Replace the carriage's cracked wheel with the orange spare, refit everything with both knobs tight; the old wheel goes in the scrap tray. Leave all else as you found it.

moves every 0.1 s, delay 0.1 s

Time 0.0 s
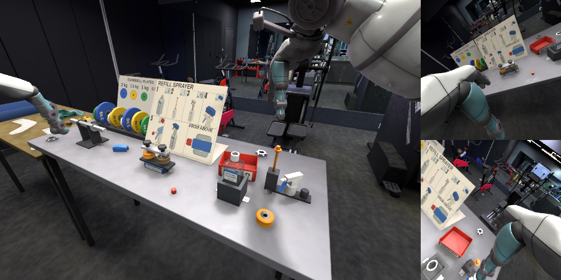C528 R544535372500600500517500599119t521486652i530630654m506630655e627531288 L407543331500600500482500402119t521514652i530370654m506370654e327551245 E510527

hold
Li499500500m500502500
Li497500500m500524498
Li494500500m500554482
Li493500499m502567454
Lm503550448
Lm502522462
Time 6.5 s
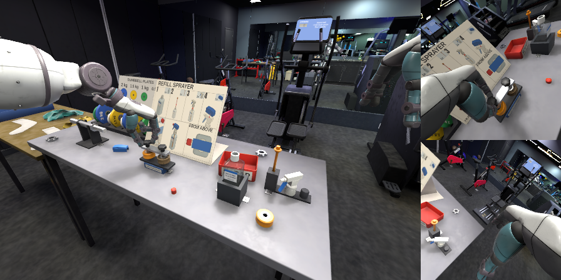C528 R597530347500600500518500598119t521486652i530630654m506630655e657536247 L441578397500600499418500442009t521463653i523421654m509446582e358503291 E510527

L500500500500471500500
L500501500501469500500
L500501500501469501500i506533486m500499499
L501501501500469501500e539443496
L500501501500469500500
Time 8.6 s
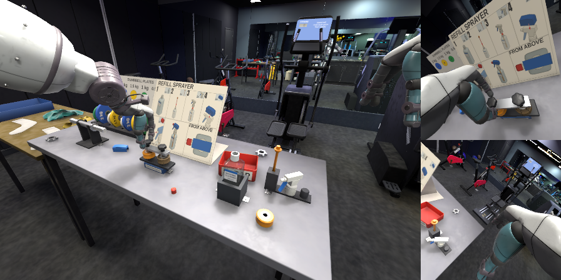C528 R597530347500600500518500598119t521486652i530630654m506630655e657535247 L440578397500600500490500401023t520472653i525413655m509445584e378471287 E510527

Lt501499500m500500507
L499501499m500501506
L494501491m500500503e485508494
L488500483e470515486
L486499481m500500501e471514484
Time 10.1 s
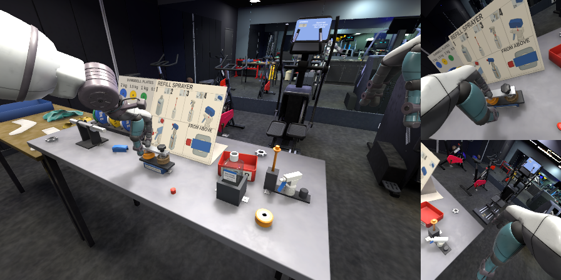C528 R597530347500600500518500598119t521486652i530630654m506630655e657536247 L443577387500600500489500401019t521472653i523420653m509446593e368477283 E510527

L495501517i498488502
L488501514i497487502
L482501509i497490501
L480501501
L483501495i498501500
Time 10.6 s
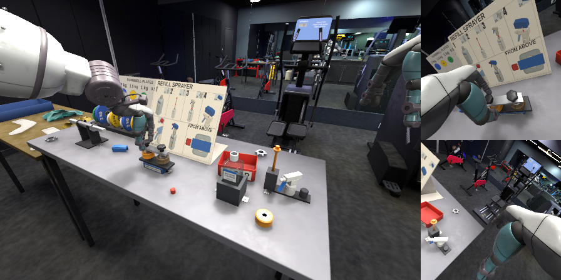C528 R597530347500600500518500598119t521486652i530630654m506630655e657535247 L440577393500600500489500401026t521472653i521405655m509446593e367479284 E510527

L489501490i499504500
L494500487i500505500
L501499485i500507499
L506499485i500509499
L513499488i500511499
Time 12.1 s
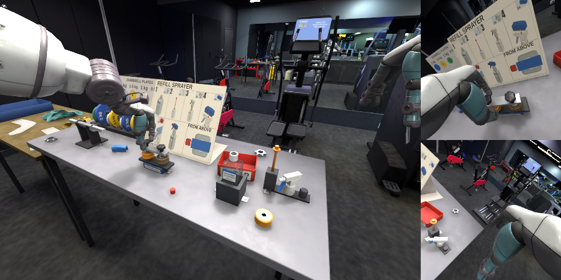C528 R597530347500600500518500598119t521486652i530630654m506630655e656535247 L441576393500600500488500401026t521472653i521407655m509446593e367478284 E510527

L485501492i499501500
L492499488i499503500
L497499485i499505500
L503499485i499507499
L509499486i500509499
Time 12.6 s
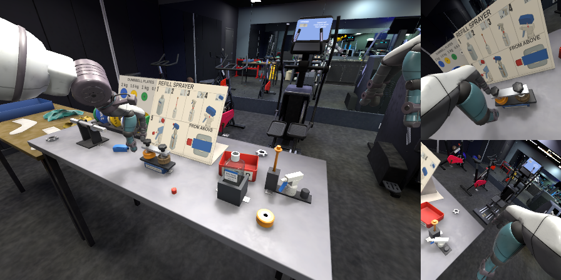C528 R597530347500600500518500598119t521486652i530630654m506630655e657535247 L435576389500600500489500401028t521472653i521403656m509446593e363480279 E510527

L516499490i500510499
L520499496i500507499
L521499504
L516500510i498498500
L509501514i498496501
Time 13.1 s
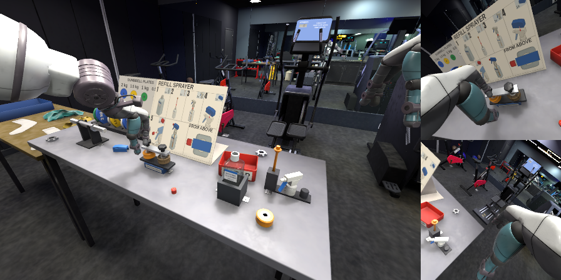C528 R597530347500600500518500598119t521486652i530630654m506630655e657536247 L442575386500600500489500401020t521473653i523419654m509446593e367477282 E510527

L502501516i497493501
L494501516i497490501
L488502514i497489501
L486501509i499496500
L485500502i500501500
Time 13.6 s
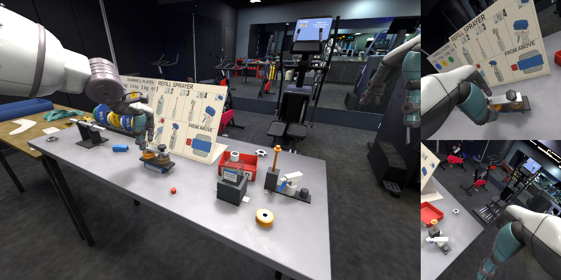C528 R597530347500600500518500598119t521486652i530630654m506630655e657535247 L441576393500600499489499401024t521472653i522410655m509446593e368478284 E510527

L486499495
L489499490
L494499487
L499500486
L505501486
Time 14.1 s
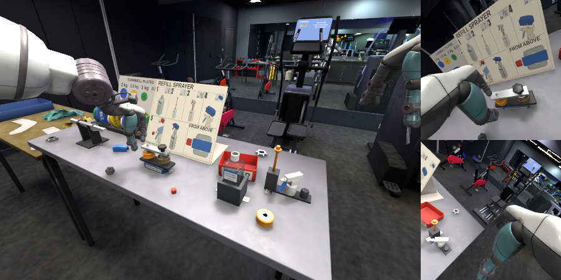C528 R597530347500600500518500598119t521486652i530630654m506630655e657536247 L436575389500600500489500401023t521472653i522411655m509446593e363480279 E510527

L510500489
L514500494
L516500499
L514500506
L511500511
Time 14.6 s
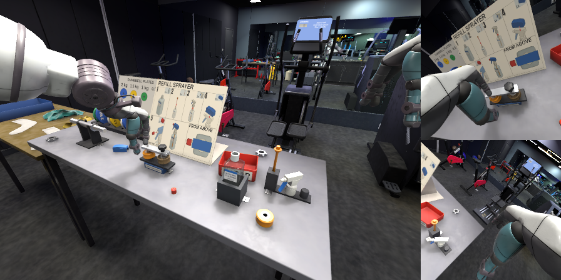C528 R597530347500600500518500598119t521486652i530630654m506630655e657535247 L441576386500600500489500401023t521472653i522411655m509446593e365478280 E510527

L505500514
L499500515
L493500514
L489501510
L486500504
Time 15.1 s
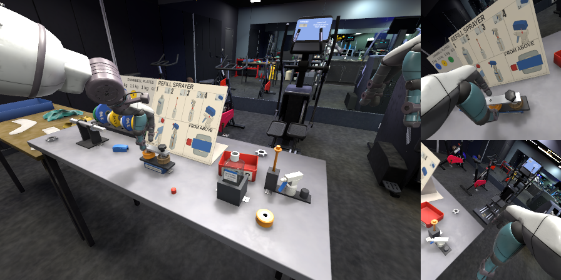C528 R597530347500600500518500598119t521486652i530630654m506630655e657535247 L442576393500600499489499401023t521472653i522411655m509446593e368478285 E510527

L485499499e491502492
L486499493e490501490
L490500489
L496500486
L502501485
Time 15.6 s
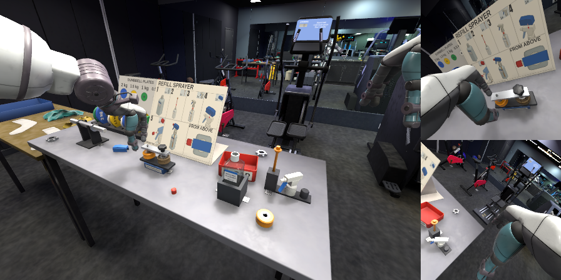C528 R597530347500600500518500598119t521486652i530630654m506630655e657536247 L436576390500600500489500401023t521472653i522411655m509446593e363480280 E510527

L508500487
L512500491
L515500497
L515501502
L513500508
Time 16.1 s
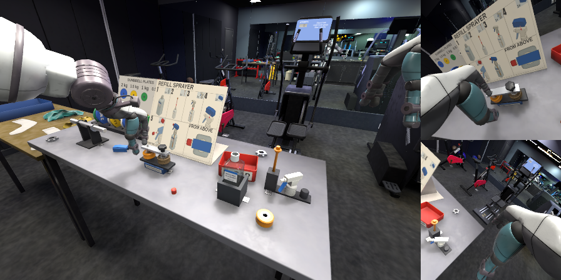C528 R597530347500600500518500598119t521486652i530630654m506630655e657536247 L441576386500600500489500401023t521472653i522411655m509446593e366478281 E510527

L509500512
L502500515
L497500516
L493502518
L491504520
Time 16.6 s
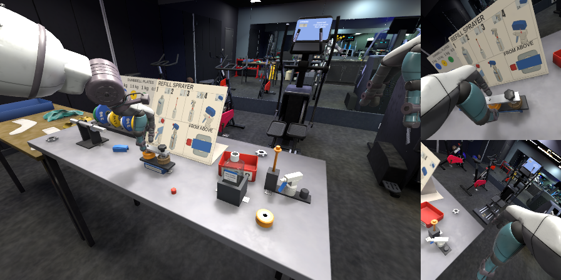C528 R597530347500600500518500598119t521486652i530630654m506630655e657536247 L443576392500600499489499401023t521472653i522411655m509446593e370478286 E510527

L493503515
L497502506
hold
hold
hold
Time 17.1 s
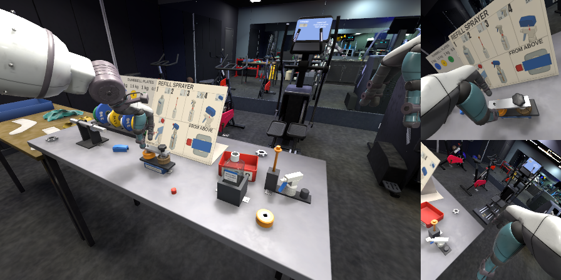C528 R597530347500600500518500598119t521486652i530630654m506630655e657536247 L440577397500600500489500401023t521472653i522411655m509446593e370479287 E510527

hold
hold
hold
hold
hold
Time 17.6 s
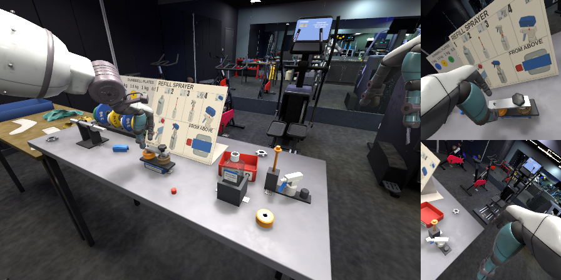C528 R597530347500600500518500598119t521486652i530630654m506630655e657536247 L440577397500600500489500401023t521472653i522411655m509446593e370479287 E510527

hold
hold
hold
hold
hold
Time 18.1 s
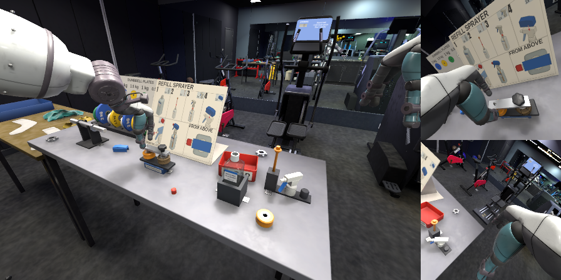C528 R597530347500600500518500598119t521486652i530630654m506630655e657536247 L440577397500600500489500401023t521472653i522411655m509446593e370479287 E510527

hold
hold
hold
hold
hold
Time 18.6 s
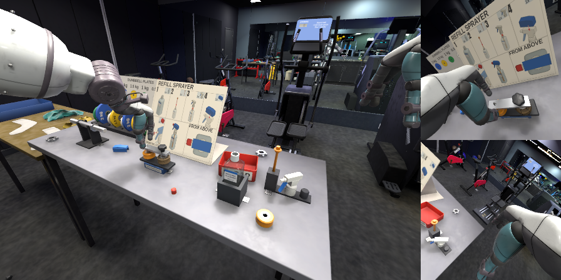C528 R597530347500600500518500598119t521486652i530630654m506630655e657536247 L440577397500600500489500401023t521472653i522411655m509446593e370479287 E510527

L500489500t500503500i500498500
L499477499t500505500i499495500
L497463493
L493458484
L488461471
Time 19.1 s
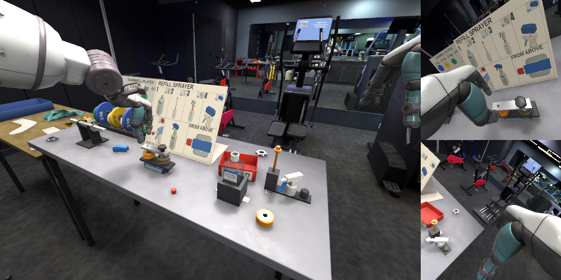C528 R597530347500600500518500598119t521486652i530630654m506630655e657536247 L439567395500600500489500401030t521477653i522407655m509446593e367476281 E510527

L482471460
L479480454
R499500500 L479486455
L484491464
L489494475
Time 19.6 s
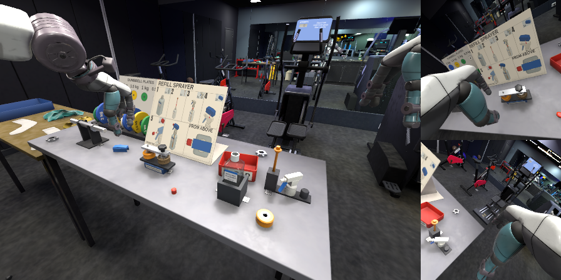C528 R597530347500600500518500598119t521486652i530630654m506630655e657536247 L431554375501600501489501401031t521477653i521407655m509446593e351480261 E510527

L494498488
L498500496
hold
hold
hold
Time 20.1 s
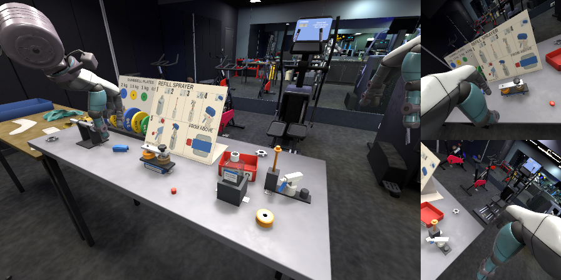C528 R597530347500600500518500598119t521486652i530630654m506630655e657536247 L428553370500600500489500401031t521477653i521407655m509446593e349482258 E510527

hold
E502501
E517508
E546522
E581539
E613554
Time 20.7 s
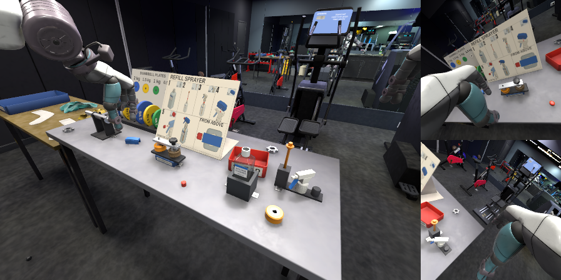C531 R613529333500600500532500595119t521486652i530630654m506630655e658534225 L449551379500600500475500403031t521477653i521407655m509446593e355480280 E518531

E633563
E637565
E625559
E598546
E561529
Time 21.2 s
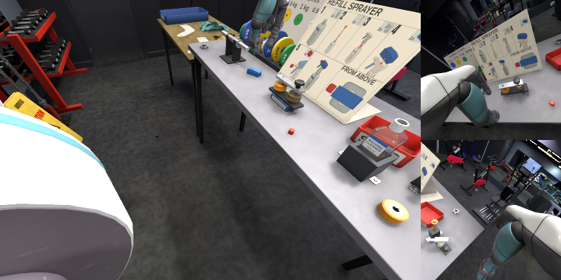C549 R654522245500600500583500556119t521486652i530630654m506630655e624527132 L552544381500600500421500438031t521477653i521407655m509446593e416473359 E556549

hold
hold
hold
hold
hold
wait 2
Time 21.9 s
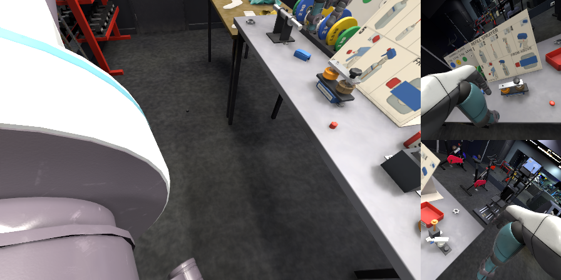C552 R655521229500600500588500547119t521486652i530630654m506630655e613526120 L568543376500600500415500447031t521477653i521407655m509446593e430472368 E562552

B500501500
B500504500
B500507500
B500510500
B500513500
B499516500
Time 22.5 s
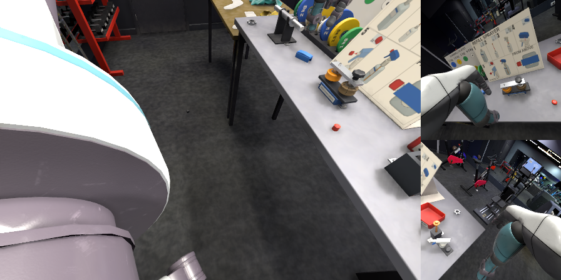C552 R655521229500600500588500547119t521486652i530630654m506630655e613526119 L568543376500600500415500447031t521477653i521407655m509446593e431472368 E562552

B499519500
B500521500
B500523500
B500526500
B499528499
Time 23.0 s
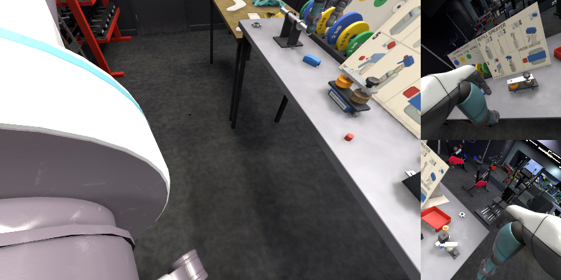C552 R655521229500600500588500547119t521486652i530630654m506630655e613526120 L568543376500600500415500447031t521477653i521407655m509446593e430472368 E562552

B499530499
B499532500
B499535500
B499536500
B499537500
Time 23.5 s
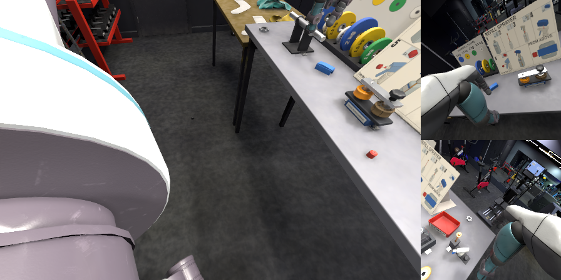C552 R655521229500600500588500547119t521486652i530630654m506630655e613526120 L568543376500600500415500447031t521477653i521407655m509446593e430472368 E562552

B500538500
B500540500
B499541499
B499542500
B499542500
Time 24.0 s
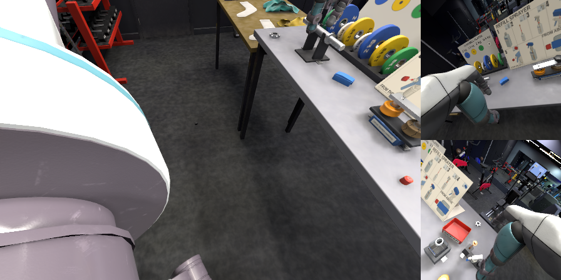C552 R655521229500600500588500547119t521486652i530630654m506630655e613526120 L568544376500600500415500447031t521477653i521407655m509446593e430472368 E562552

B499542500
B499542499
B499542499
B499541500
B499541500
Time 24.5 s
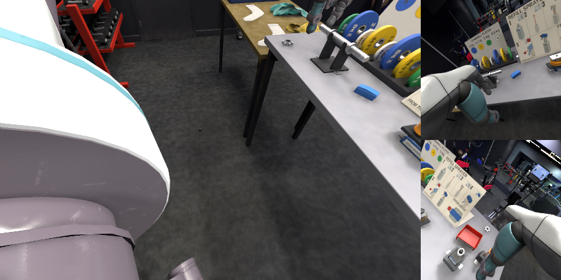C552 R655521229500600500588500547119t521486652i530630654m506630655e613526120 L568543376500600500415500447031t521477653i521407655m509446593e430472368 E562552

B499540500
B500539500
B500538500
B499537500
B499535499
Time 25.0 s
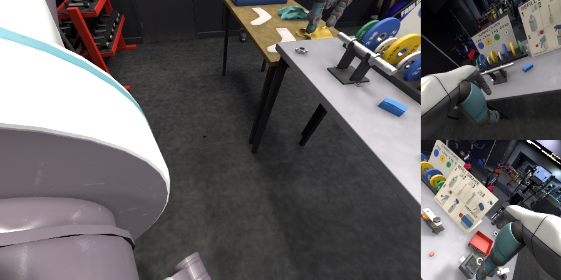C552 R655521229500600500588500547119t521486652i530630654m506630655e613526120 L568544376500600500415500447031t521477653i521407655m509446593e430472368 E562552

B499533500
B499531500
B499529500
B500527499
B500525500
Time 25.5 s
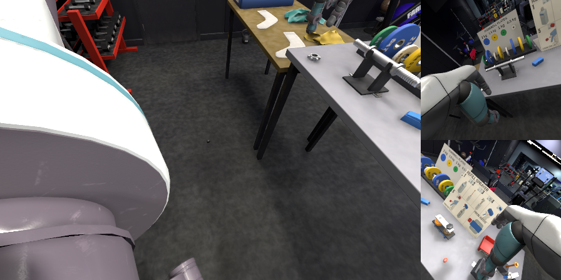C552 R655521229500600500588500547119t521486652i530630654m506630655e613526120 L568543376500600500415500447031t521477653i521407655m509446593e431472368 E562552

B500523500
B499520500
B499517500
B500514500
B500511500
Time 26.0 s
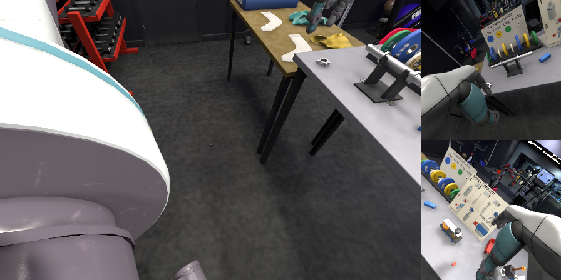C552 R655521229500600500588500547119t521486652i530630654m506630655e613526120 L568543376500600500415500447031t521477653i521407655m509446593e431472368 E562552

B500508500
B500506500
hold
hold
B500501500
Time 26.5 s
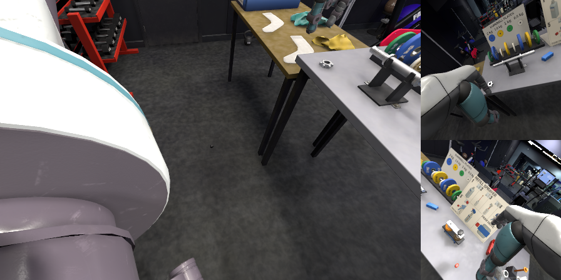C552 R655521229500600500588500547119t521486652i530630654m506630655e613526120 L568544376500600500415500447031t521477653i521407655m509446593e431472368 E562552

hold
B500503500
B500504500
B500506500
B500506500
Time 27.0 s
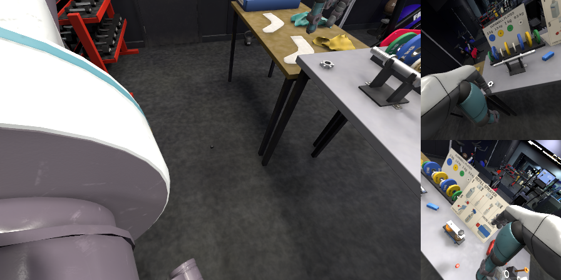C552 R655521229500600500588500547119t521486652i530630654m506630655e613526120 L568543376500600500415500447031t521477653i521407655m509446593e431472368 E562552

B500507500
B499508500
B499508500
B500509500
B500509500
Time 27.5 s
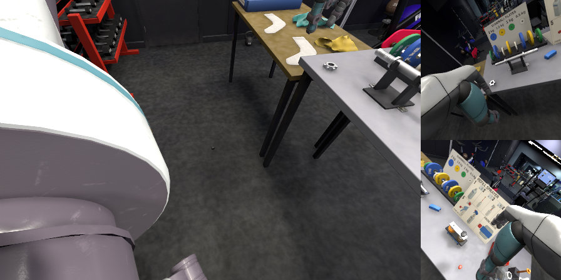C552 R655521229500600500588500547119t521486652i530630654m506630655e613526120 L568543376500600500415500447031t521477653i521407655m509446593e431472368 E562552

B500510500
B500510500
B500511500
B500511500
B500512500
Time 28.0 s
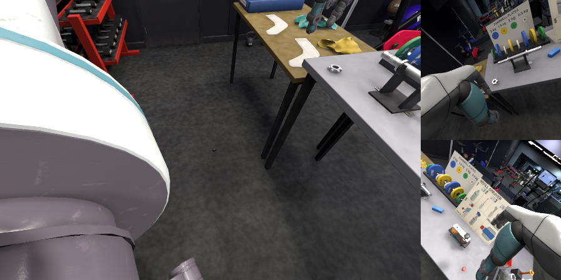C552 R655521229500600500588500547119t521486652i530630654m506630655e613526120 L568543376500600500415500447031t521477653i521407655m509446593e430472368 E562552

B500512500
B499511499
B499511500
B500511500
B500511500
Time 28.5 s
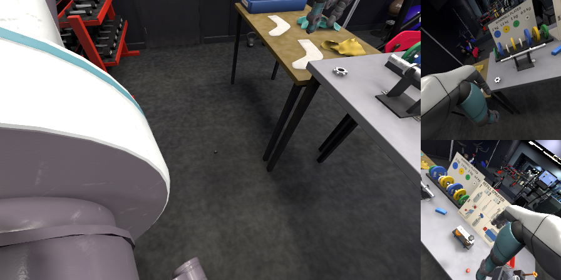C552 R655521229500600500588500547119t521486652i530630654m506630655e613526120 L568543376500600500415500447031t521477653i521407655m509446593e431472368 E562552

B500511500
B500510500
B500509500
B500509500
B500509500
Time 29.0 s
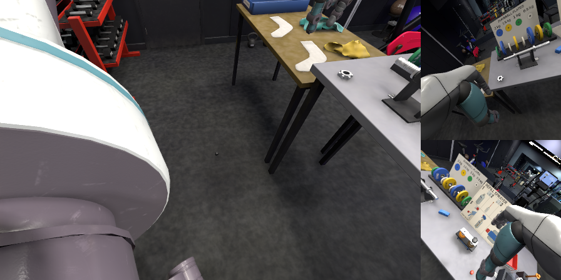C552 R655521229500600500588500547119t521486652i530630654m506630655e613526120 L568543376500600500415500447031t521477653i521407655m509446593e430472368 E562552

B500508500
B499507500
B499506500
B500505500
B500504500
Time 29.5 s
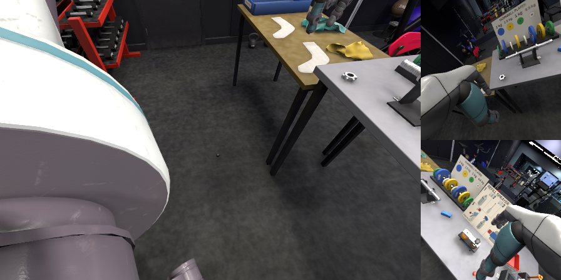C552 R655521229500600500588500547119t521486652i530630654m506630655e613526120 L568543376500600500415500447031t521477653i521407655m509446593e431472368 E562552

B500503500
B500503500
hold
hold
hold
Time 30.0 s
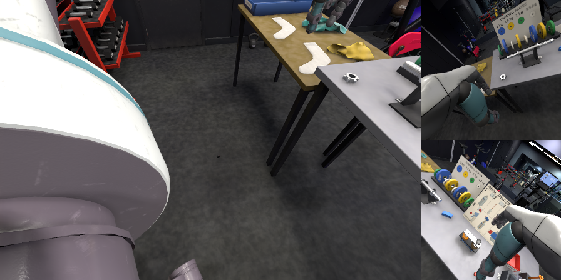C552 R655521229500600500588500547119t521486652i530630654m506630655e613526120 L568544376500600500415500447031t521477653i521407655m509446593e431472368 E562552

hold
hold
hold
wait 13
R495500492 L494504508
R490500482 L488510517
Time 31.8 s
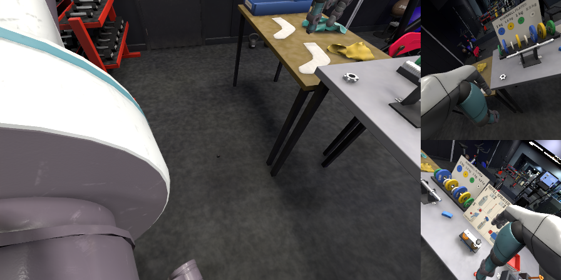C552 R654521229500600500588500547119t521486652i530630654m506630655e613527119 L567544376500600500415500447031t521477653i521407655m509446593e430473368 E562552

R483499470 L479516527
R478499462 L473520534
R476499456 L469522539
R475499455 L469523541500499500500
R475500454 L469523541
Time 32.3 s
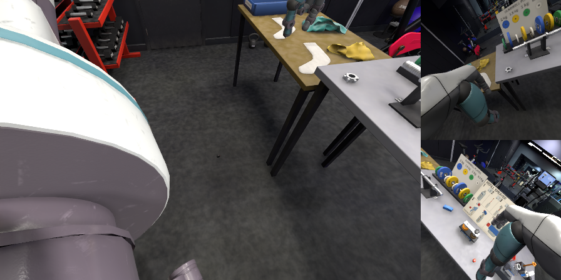C552 R645521211501600500588499547119t521486652i530630654m506630655e601528101 L555553392500600499415500447031t521477653i521407655m509446593e416493374 E562552

R475501454 L469523540
R477500457 L472522537e479540502
R478499461 L475520534e484509495
R479500461 L474519534e486487490
R478501456 L471520537501499501500e486487490
